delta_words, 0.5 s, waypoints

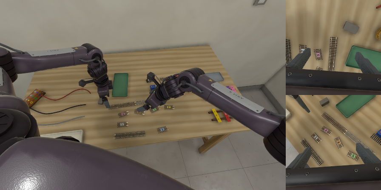R 15 596 383, -50 83 24, 53 7 85, 110. L -195 655 449, 0 100 0, -18 0 98, 110. Camera 773, 0 82 58, 100 0 0

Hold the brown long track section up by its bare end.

R right 87 up 16 near 17 tipaway 2 ccw 30 tipright 7 L right 0
